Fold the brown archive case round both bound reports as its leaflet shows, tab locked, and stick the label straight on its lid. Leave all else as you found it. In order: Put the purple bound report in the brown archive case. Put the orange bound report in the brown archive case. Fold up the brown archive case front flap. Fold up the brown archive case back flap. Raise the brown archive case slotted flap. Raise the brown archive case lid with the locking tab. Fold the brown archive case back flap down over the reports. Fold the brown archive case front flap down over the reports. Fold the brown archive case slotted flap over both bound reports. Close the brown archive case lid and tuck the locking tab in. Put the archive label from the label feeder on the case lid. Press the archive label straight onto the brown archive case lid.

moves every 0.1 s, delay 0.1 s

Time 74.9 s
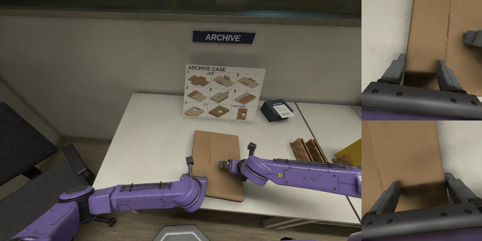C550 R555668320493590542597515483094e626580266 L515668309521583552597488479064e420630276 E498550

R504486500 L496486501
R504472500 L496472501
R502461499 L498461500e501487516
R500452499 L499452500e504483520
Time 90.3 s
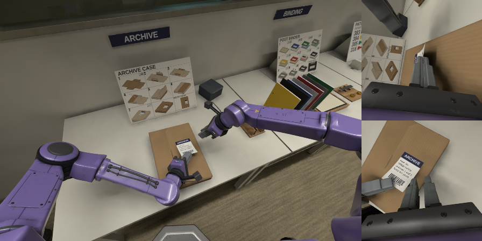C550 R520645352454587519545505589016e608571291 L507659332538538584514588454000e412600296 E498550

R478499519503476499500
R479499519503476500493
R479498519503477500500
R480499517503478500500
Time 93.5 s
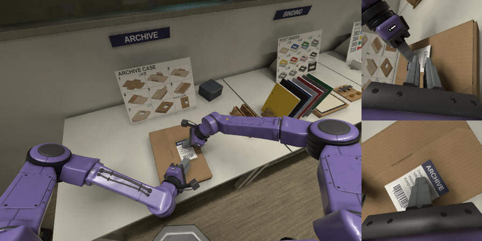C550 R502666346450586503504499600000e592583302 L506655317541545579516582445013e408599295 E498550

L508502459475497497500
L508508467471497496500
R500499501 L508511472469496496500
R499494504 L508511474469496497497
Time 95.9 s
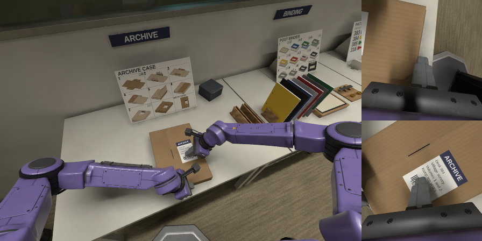C550 R506666333449586504504498600000e600580297 L509671300543589516530503405000e403607288 E498550

hold
hold
hold
R501496497 L502493495e500502499
R502485498499501499500 L504486489501499500500
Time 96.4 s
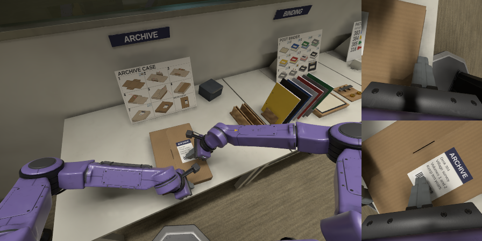C550 R507666332449586503504499600000e601580296 L509671300542589516530503405000e403607288 E498550

R505467504499504499500 L503472486501496500500
R511453510500507500500 L500461490500492500500
R519447517500510500500 L497451500500490500500
R524448521500511500540 L494448509500489500540
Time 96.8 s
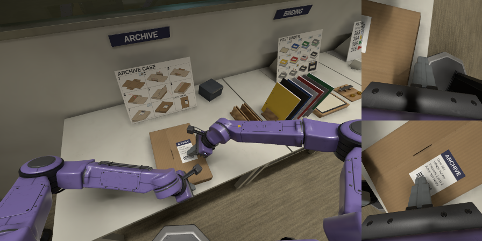C550 R509655333450587505510500600000e606573293 L510661296542589519535503406000e403604290 E498550

R525456524500512500540 L492454517500488500540e497481507
R523467522500511500540 L492463521500489500540
R516481515499508500540 L494477517500492500540
R508491508500504500540 L497489509500496500540
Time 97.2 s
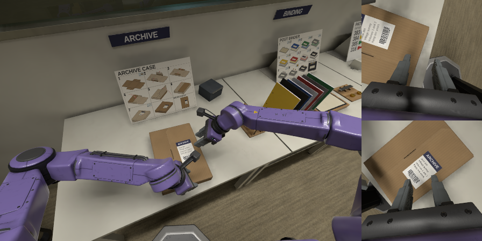C550 R518640341451587512523499597054e611568288 L507646302539589524547503412060e402598292 E498550

R502498502500501500527 L499497503500499500519
hold
R500500500
hold
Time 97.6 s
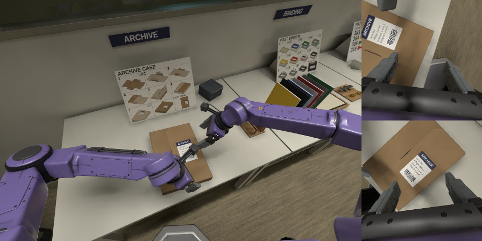C550 R519639342452586513525500597094e611568288 L507644303539589525549503413094e402597292 E498550

hold
hold
hold
hold
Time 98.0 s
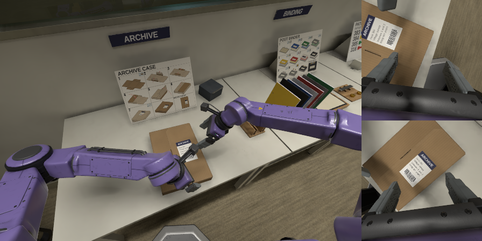C550 R519639342452586513525500597094e611568288 L507644303539589525549503413094e402597292 E498550

hold
hold
hold
hold
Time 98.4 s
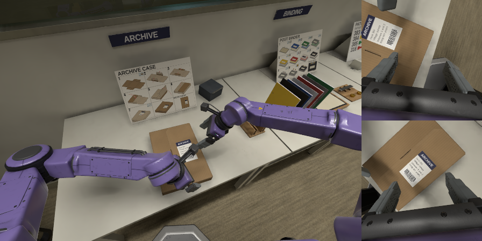C550 R519639342452586513525500597094e611568288 L507644303539589525549503413094e402597292 E498550

done
